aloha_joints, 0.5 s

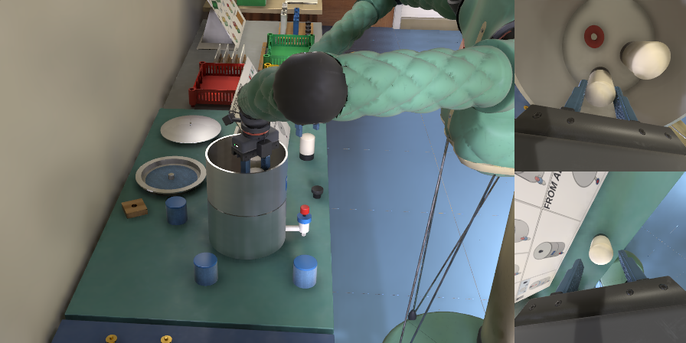R joints 52 75 -81 129 -116 75 103, 507 -377 104, 0 0 -100, -72 -69 0, 64. L joints 103 36 -122 118 88 -63 -149, 641 98 213, 0 0 -100, -75 -66 0, 46. Torso joints 733. Base. Camera 550 1469 1058, 5 -85 -52, -100 -6 0
[1.801, 0.629, -2.130, 2.068, 1.533, -1.108, -2.595, 0.42, 0.907, 1.313, -1.409, 2.259, -2.017, 1.312, 1.799, 0.59, 0.733, 0.000, 0.000, 0.000]

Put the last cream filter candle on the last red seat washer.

[1.793, 0.627, -2.134, 2.065, 1.524, -1.104, -2.625, 0.33, 0.901, 1.311, -1.410, 2.254, -2.022, 1.307, 1.798, 0.59, 0.732, 0.000, 0.000, 0.000]
